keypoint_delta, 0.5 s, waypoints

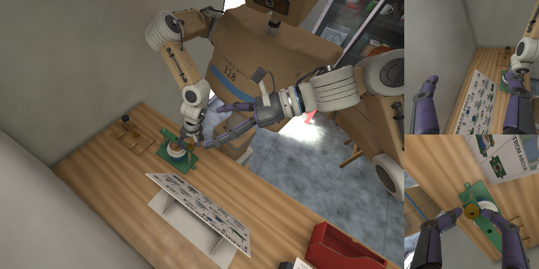R 12 719 460, 0 100 1, -95 0 -30, 35, tips 0 -26 146, 0 26 147. L 64 343 281, -81 58 6, 26 26 93, 126, tips 0 75 146, 0 -74 147. Base. Camera 902, 7 81 59, 100 -9 0

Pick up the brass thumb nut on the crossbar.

R501500500471500501526500500t500508500i500494500 L500500500500500500500500500 B500500500
